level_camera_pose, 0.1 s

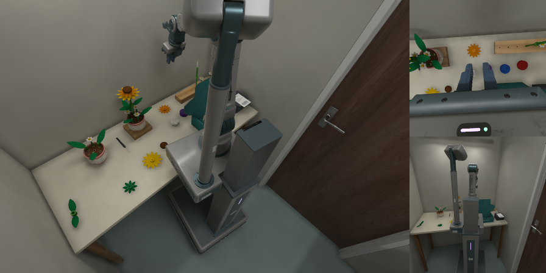R -131 628 970, -25 94 24, 70 0 71, 18. Base. Camera 1019, 6 79 61, 100 -8 0
R467657493475594524570500571018 B500500500

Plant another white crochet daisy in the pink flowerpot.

R477661505474593524567500574018
